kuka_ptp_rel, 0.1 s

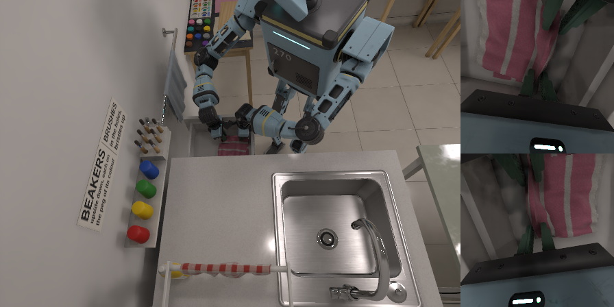R joints 62 30 -67 84 69 -84 -84, 447 -141 802, -15 19 -97, 75 66 1, 16. L joints 77 5 -99 85 59 -72 39, 393 -68 802, 10 -11 -99, -75 -67 0, 15. Torso joints 494. Base. Camera 858 438 1975, -27 -37 -89, -66 75 -11

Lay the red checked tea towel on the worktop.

R: GRIP(13.6)
L: GRIP(16.4)
